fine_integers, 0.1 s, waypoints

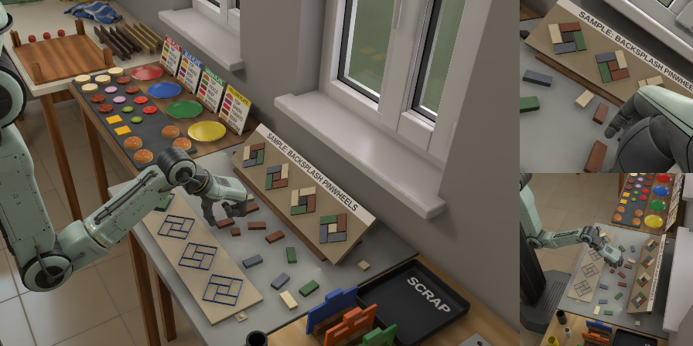R 530 22 31, 3 7 -100, 100 -10 2, 34, tips 19 19 149, 20 93 150, 8 52 89, -13 49 79. Base. Camera 51 -879 930, 44 67 -60, 84 -53 1
52973,2240,3138,-22983,-20908,-1045,3387,1943,1948,14859,1952,9280,14975,786,5210,8898,-1334,4871,7925,0,0,0

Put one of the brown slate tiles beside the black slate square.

53040,2360,2129,-22857,-21067,-1082,2825,1943,2448,14859,1952,8880,14975,786,5213,8913,-1331,4871,7935,5,0,0
